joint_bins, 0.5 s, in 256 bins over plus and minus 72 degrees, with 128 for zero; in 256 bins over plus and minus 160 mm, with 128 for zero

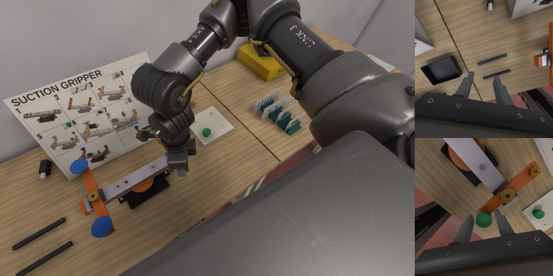R joints 97 12 -111 127 -70 -6 138, 377 -104 987, 0 0 -100, 90 -43 0, 47. L joints 117 51 -128 116 -69 8 -58, 460 381 1056, 0 0 -100, -47 -88 0, 43. Torso joints 835. Base. Head -30 56. Camera 112 -35 1518, 48 -28 -83, -50 -86 0

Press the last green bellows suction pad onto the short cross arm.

132 129 131 131 127 133 130 111 128 128 128 128 128 128 128 101 128 128 128 128 128 128
